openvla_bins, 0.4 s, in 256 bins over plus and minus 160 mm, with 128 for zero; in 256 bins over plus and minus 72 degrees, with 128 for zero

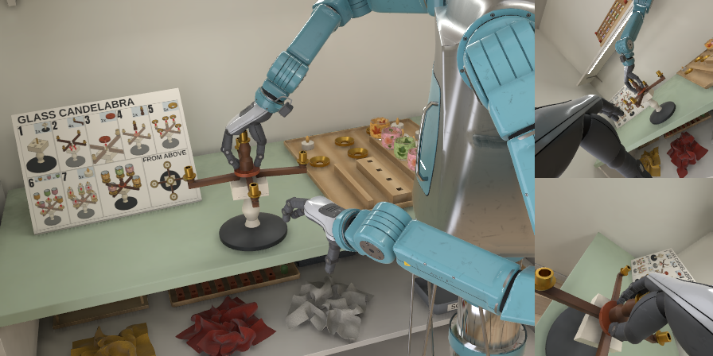R -45 -37 1402, 9 89 45, -99 3 15, 30, tips 15 25 124, 24 70 125, 7 69 125. L 76 109 1110, -25 58 77, 53 75 -39, 96, tips 15 12 123, 21 -106 124, 4 -106 125. Base. Camera 763, -8 -90 -44

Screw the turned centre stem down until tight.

128 128 128 126 108 118 56 128 131 128 128 127 128 128 128 128 128 128 128 128 128 128 255 128 128 128 128 128 128 128 128 128 128 128 128
